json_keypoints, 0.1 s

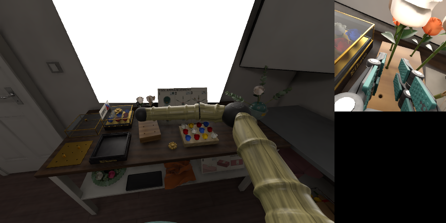R 828 326 900, 79 35 -51, 40 -92 -2, 26. Base. Camera 138 14 1394, 82 13 -55, 16 -99 0
{"arm": {"points": [733.8, 283.7, 960.6, 819.0, 347.2, 900.3, 837.3, 305.0, 899.2]}, "base": [0.0, 0.0, 0.000]}

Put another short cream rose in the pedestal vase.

{"arm": {"points": [755.8, 296.1, 947.8, 840.8, 358.5, 886.1, 859.0, 316.3, 885.7]}}
